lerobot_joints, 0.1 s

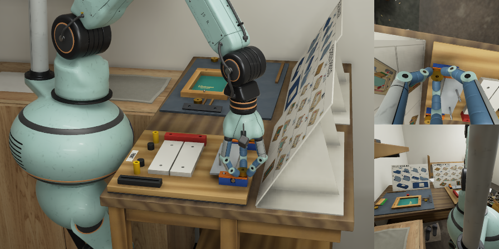R joints 71 38 99 9 40 167, 161 -494 63, 1 0 -100, -43 90 0, 20, tips 0 -17 147, 16 9 146, -17 9 147. Torso joints 304. Base. Camera -561 -1524 766, 44 79 -42, 86 -50 -3
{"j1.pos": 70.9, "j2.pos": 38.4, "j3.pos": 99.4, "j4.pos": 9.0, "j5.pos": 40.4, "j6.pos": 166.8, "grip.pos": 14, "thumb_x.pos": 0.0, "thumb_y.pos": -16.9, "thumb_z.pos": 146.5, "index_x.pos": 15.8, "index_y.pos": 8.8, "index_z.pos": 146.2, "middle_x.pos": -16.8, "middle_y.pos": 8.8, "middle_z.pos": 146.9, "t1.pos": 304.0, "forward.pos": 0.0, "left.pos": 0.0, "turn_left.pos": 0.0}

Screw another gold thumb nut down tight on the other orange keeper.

{"j1.pos": 71.0, "j2.pos": 38.3, "j3.pos": 99.5, "j4.pos": 9.0, "j5.pos": 40.5, "j6.pos": 164.2, "grip.pos": 3, "thumb_x.pos": 0.0, "thumb_y.pos": -6.9, "thumb_z.pos": 141.5, "index_x.pos": 3.8, "index_y.pos": 1.8, "index_z.pos": 139.2, "middle_x.pos": -3.8, "middle_y.pos": 2.8, "middle_z.pos": 139.9, "t1.pos": 304.0, "forward.pos": -0.1, "left.pos": 0.0, "turn_left.pos": 0.0}
